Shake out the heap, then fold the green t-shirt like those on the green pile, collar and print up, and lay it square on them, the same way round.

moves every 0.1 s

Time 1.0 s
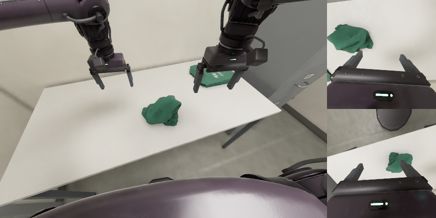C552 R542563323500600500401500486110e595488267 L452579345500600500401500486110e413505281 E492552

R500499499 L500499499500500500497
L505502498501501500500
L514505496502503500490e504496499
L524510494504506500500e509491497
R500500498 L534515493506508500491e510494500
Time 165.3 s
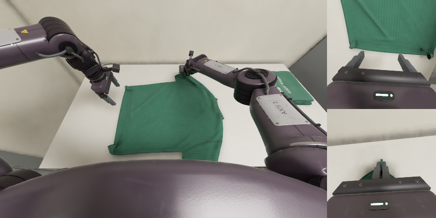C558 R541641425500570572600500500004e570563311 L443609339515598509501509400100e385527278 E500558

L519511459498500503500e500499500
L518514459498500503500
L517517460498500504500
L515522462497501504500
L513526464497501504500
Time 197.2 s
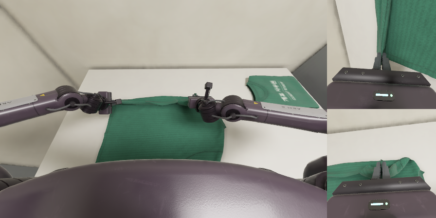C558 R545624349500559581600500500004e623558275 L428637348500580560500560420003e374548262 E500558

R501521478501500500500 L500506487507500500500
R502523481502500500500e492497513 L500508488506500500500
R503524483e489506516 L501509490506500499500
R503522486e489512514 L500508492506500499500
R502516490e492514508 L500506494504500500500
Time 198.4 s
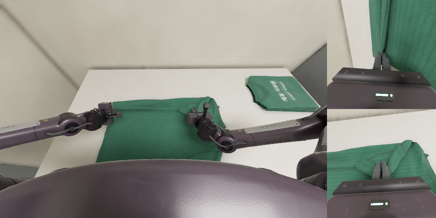C558 R546639339500557582600500500004e618562282 L428642342500571571500571429003e372552254 E500558

hold
hold
hold
hold
R500499499
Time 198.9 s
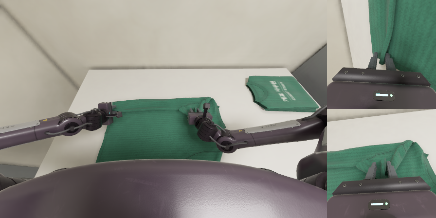C558 R546639339500557582600500500030e618562282 L428642342500571570500570429022e372552254 E500558

hold
hold
R499500492499500500500 L501499496
R499500485497500500500e503504495 L501499492499500500500
R499499478496500500500e505508490 L501499487498500500500
R499499474495500501505e507508486 L500497485498500500503
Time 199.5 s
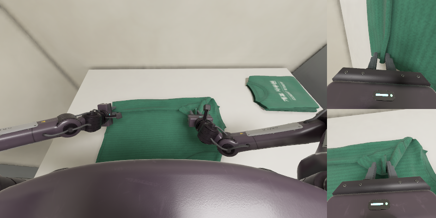C558 R545639333500561580600500500030e619563279 L428642339500572569501569428022e371551252 E500558

R499498479493500501500e513503477 L500496486497500500500
R501498487493500500500e516499470 L499496489496500500500
R502498490493500501500e516500467 L499497491495499500500
R505497491493500500500e513498471 L499497493496499500500
R506498494e506494488 L500497495
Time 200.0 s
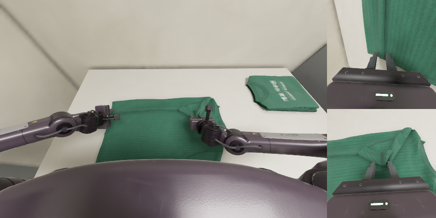C558 R546637326500571571600500500035e626564265 L427640333500577564501564423025e371550248 E500558

R503500496e501492502 L500499497499500500500
Re499491508 L500500499
Re498492509
Re497492510
Re497491510
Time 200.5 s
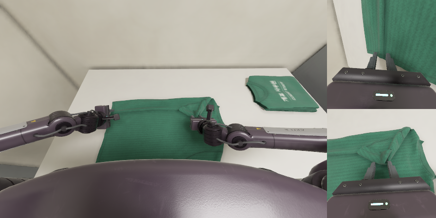C558 R546638326500571570600500500035e626559269 L427640333500577563501563423025e371550247 E500558

R498499498499499500509e498495507 L500498498499500500508
R496497497496499501500 L500496497498499499500
R504494497494500500500 L498494497496499499500
R511494496494500499500e501510491 L497494496495499499500
R510494496494500500500e499508496 L498494495495499499500
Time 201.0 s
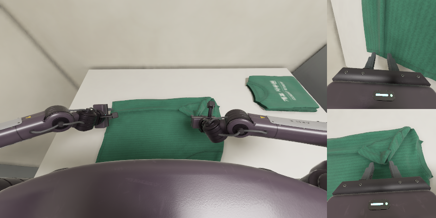C558 R547635325499576565600501501044e626561268 L427638332500581559503559419033e371550247 E500558

R509492496492501500507e496507505 L498493495495499500506
R511485496490501499500e495502511 L495489495494498499500
R513481496489500499506 L493485496492498499505
R514478495489500499500 L492484496491498499500
R514478495489500499503 L493484497492498499500
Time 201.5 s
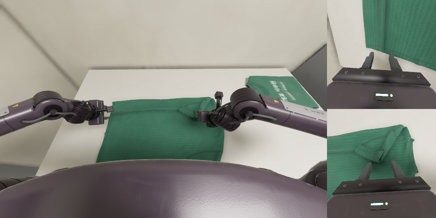C558 R553627323499586551600501500057e625559269 L424632330500588548507548412044e371548247 E500558

R511483496491500499500e501484505 L495487497494498500500
R507488498494500500500 L496491498496499500500
R503493499 L498495499
L500498500500500500505
hold
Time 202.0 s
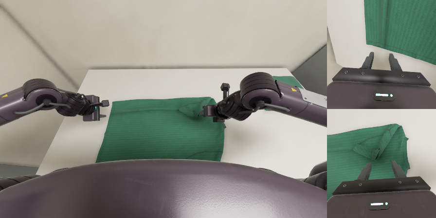C558 R557621322500591542600500500060e626554270 L422628329500591542509542410044e371547248 E500558

hold
hold
L500499499500500500505
L500499498500500500497
hold
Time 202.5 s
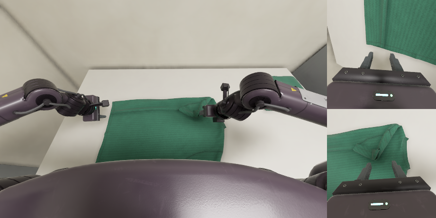C558 R557621322500591542600500500060e626554270 L422628329500591542509542410048e371547248 E500558

hold
hold
B499500500
B490501500
L500499499 B476502500
B462502500
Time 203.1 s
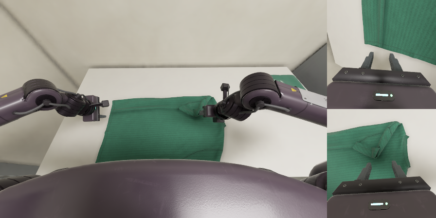C558 R556621321500591542600500500060e626554267 L422628328500591542509541409046e370547245 E500558

B451503500
B446503500
B446503500
B452503500
B463503500
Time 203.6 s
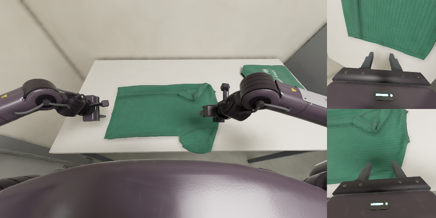C557 R557621323500590543600500500060e626554271 L422628330500590543509542410046e371547250 E500558

B477502500
hold
hold
hold
hold
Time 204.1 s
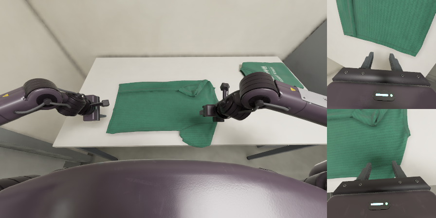C558 R557621322500591542600500500060e626554270 L422628329500591542509542410046e371547248 E500558

hold
hold
hold
hold
R500500502500500500503
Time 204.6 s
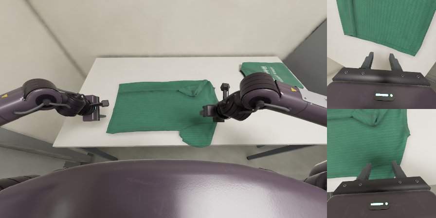C558 R557621322500591542600500500060e626554270 L422628329500591542509542410046e371547248 E500558

R499500508499500500500
R497499517498500500494e494493515
R494500529497500500500e490486524
R493501539496500500490e485485529
R492501542496500500500e481482531
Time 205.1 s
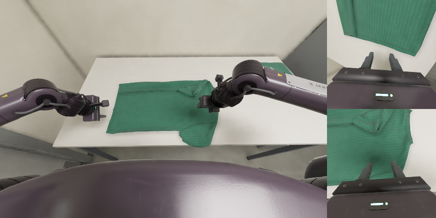C558 R554622335500593538600500500050e621550280 L422628329500591542509542410046e371547248 E500558

R492501542496500500495e478479530
R493501541495500500500e476487529
R494502541495500500495e476496526
R494505540495500500500e472500528
R493506541495500500493
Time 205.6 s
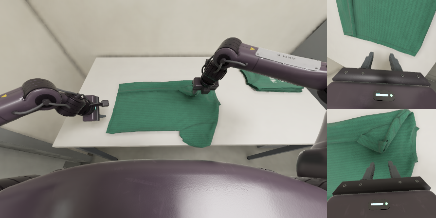C558 R550624359500596528600500500040e607544295 L422628329500591542509542410046e371547248 E500558

R493508540494500500500
R494510539493500500491
R494513536492500500500e452500526
R495518532491500500500e444499525
R497523527494500500500e448507520
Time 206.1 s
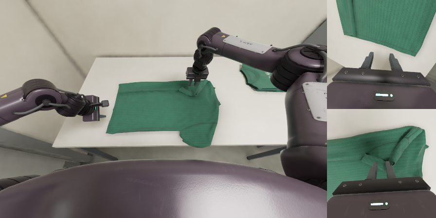C558 R546631380500599513600500501024e583544309 L422628329500591542509542410046e371547247 E500558

R499531519
R502533510500501500500 L501499498
R503526503500501500503
R502515497
R501505493501500500513
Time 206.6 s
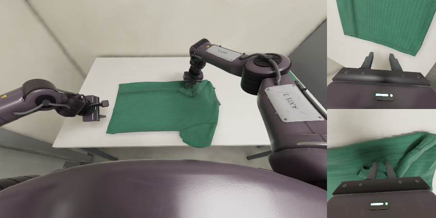C558 R546645386500600510600500500024e571552312 L422628329500591542509542410046e371547247 E500558

R501500489
R500499485500500500523
R501499483
R501499484500500500511
R500499484
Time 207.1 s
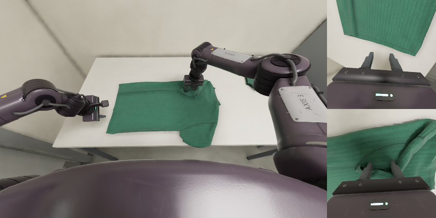C558 R546645379500599510600500500057e580551310 L422628329500591542509542410046e371547247 E500558

R500500483500500501509
R501500483
R501500484500500500508
R500499484
R499499484500500500509
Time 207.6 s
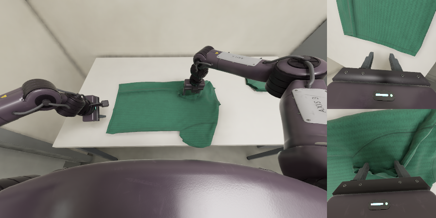C558 R545645370500599511600500500074e588550308 L422628329500591542509542410046e371547247 E500558

R500500484
R501500484500500500508
R500500484
R500500484499500500508
R500500484
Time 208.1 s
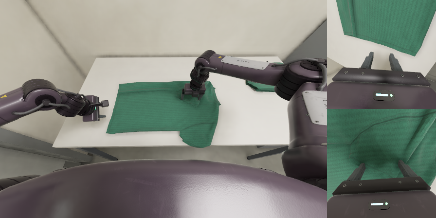C558 R545645362500599510600500500100e593550305 L422628329500591542509542410046e371547247 E500558

R500500484500500501504
R500500486
R501499490
R501493492501500500500
R501486493503500500500
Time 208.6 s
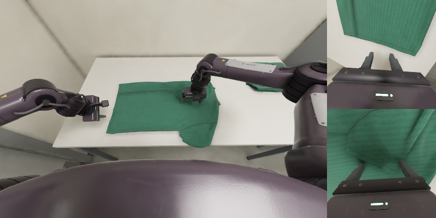C558 R545644356500599511600500500104e598550302 L422628329500591542509542410046e371547247 E500558

R502477491504500500500
R504470488506500500500e514484490
R504467487507500500500
R504467487506500500500
R503473489505500500500
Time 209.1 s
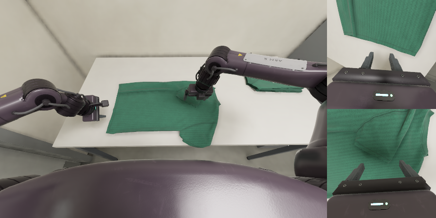C558 R546628350500598522600500500104e606543296 L422628329500591542509542410046e371547248 E500558

R502480492504500500500
R501489496
R501496498
hold
hold
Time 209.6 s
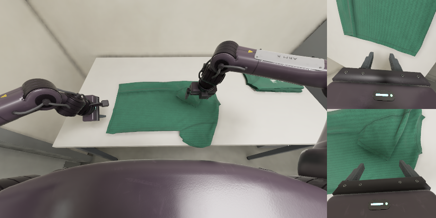C558 R547623348500597526600500500104e609541294 L422628329500591542509542410046e371547248 E500558

R500500494500496499503 L501499498499500500500
R500500487499492499492 L502499496498500500500
R500500481498488499500 L502499495497501500500
R500500478498485498487 L502500494496501501500
R500500477498483498500 L502500494495501501500
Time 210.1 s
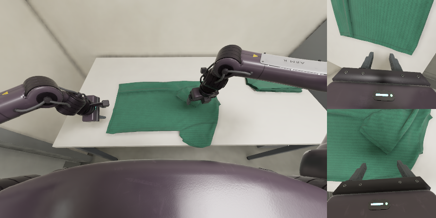C558 R546623340497597523598497521091e611541291 L422628327500593537507537407046e371547250 E500558

R499500477498483498494e505494494 L503500494495501500504
R499501477498483498500e503491495 L503500494496500500500
R499501477498483498495e505497494 L503500493495501500500
R500501478498483498500 L503500493495501500500
R500502479497483498495 L503500493495501501500
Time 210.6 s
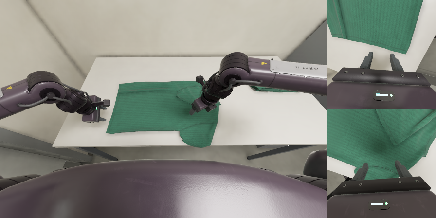C558 R546624328495598518585495553074e615539287 L424628324500596528506528404050e372546254 E500558

R500502480497483498500 L503501492495501501500
R500502480498483498494 L503501492496501500500
R500503480498484498500 L503501492496501500500
R500503480498484497495 L503501491495501500503
R500503481498483497500 L503501491495501500500
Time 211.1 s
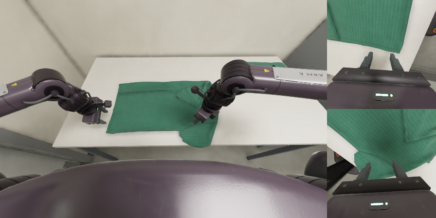C558 R545625317495599512563494577063e616539286 L425629320501598519504519402050e372545257 E500558

R500504482497483498494 L504502492495501500500
R500505483497483498500 L504502492495501501500
R500505483498483498495e498497502 L503502491495501501496
R500505483498483498500e496492503 L503502491495501500500
R501505484498483498494e496491503 L503502491495501500500
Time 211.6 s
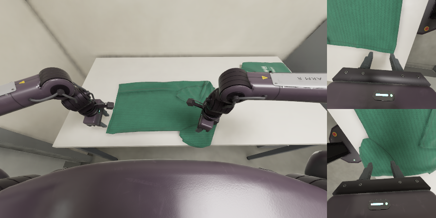C558 R545629308496600505534496594047e616538286 L427631315500600509502509400049e373545261 E500558

R500505484498483498500e495495504 L503502491495501500500
R501506485498483498495 L504503491496501500500
R501507485497483498500 L504503491496500500500
R501510485497485498500 L504505491495500500500
R501521486499489498500 L504517491
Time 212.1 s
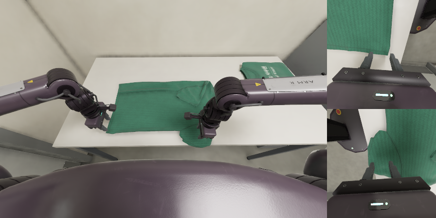C558 R546634300499600500503500600041e614538288 L429634311500600501501501400049e375545265 E500558

R500531487500494499500 L504529491498501501500
R500530490 L503530493
R500523494500500500503 L502524495
R501513497500500500500 L501512497
L500503498
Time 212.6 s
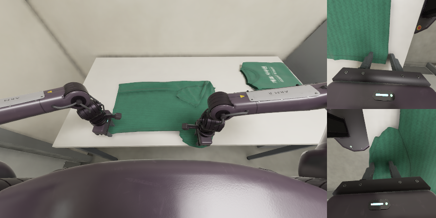C558 R546646296500600500500500600041e612545291 L430646308500600499500499400049e376548268 E500558

R501499499500500500497
R500499499
hold
hold
hold
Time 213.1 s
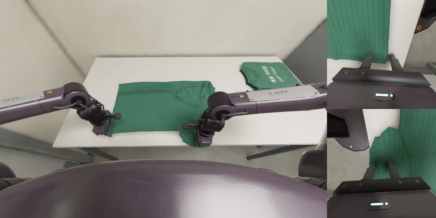C558 R545646296500600500500500600038e611545291 L430646308500600499500499400049e376548268 E500558

L501499499
hold
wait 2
R501503499500500500504 L500502499e500497503
R501505499 L500504499
R500503499 L501503500
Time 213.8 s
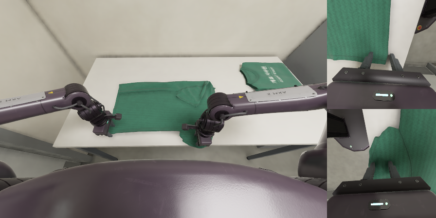C558 R546648297500600500500500600038e611546292 L430648308500600500500500400049e376548268 E500558

R500502499
hold
R500502499500500501497
hold
hold
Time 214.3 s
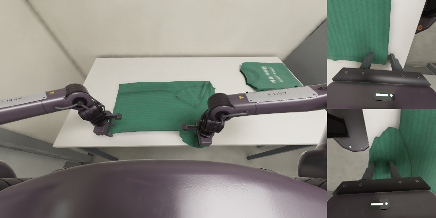C558 R545648297500600501500499600042e612546292 L430648309499600500500500400049e376548269 E500558

R500502500499500500492 L500501500500500499494
R500502501499500500490 L500501502500500499487
R501502501499500500492 L500501502
R501502501499500500490 L500501502499500500486
R501502501 L500501502
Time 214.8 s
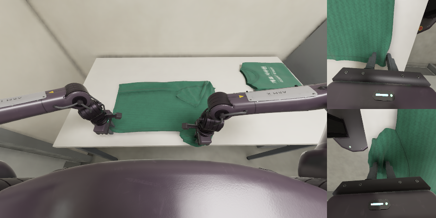C558 R546648298500600500500500600023e612546292 L430648310500600500500500400029e376548269 E500558

R500502501499500500494 L500501502500500501493
R500502502 L500501502
R501502501500500500495 L500501502499500500493
R501502502 L500501503
R500502502500500500496 L501501502500500500494
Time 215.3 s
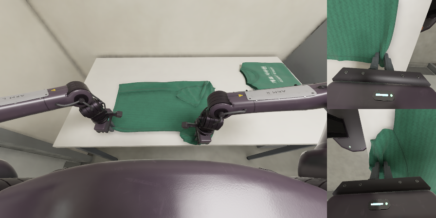C558 R546648299500600500500500600012e611546292 L430648312500600500500500400014e377548271 E500558

R500502502 L501501502
R501502502 L500501502499500500495
R501502502 L500501503
R500502502 L500501503
R500502501
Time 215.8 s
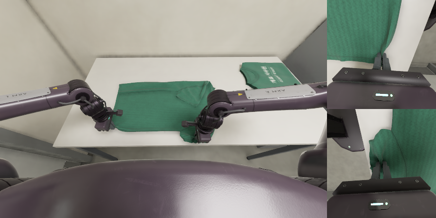C558 R545648301500600500500500600008e611546292 L430648314500600500500500400003e378548272 E500558

hold
hold
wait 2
R500496501499500500500 L500498500
R500489504 L500495502499500500500
R500480507498500500495 L500491503497500500500
